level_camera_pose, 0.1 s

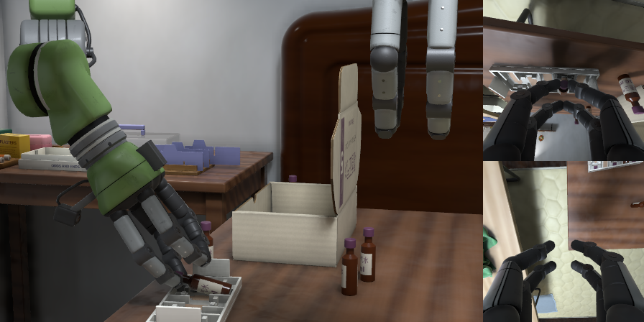R 127 56 564, 0 100 0, 27 0 96, 23, tips 18 -20 147, 18 19 146, -18 19 146, -18 -20 146. L -60 244 816, 59 81 -8, 13 0 99, 7, tips 18 12 146, 18 -11 146, -18 -6 144, -18 5 144. Base. Camera 286, 0 16 99, 100 0 0
R532514391500600500527500596023t500500500i500500500m500500500r500500500 L485561454559581492513500599007t500500500i500500500m500500500r500500500 B500500500

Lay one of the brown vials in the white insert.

R532514391500600500527500596024 L485561454558581492513500599000t500498500i500502500m500501500r500499500
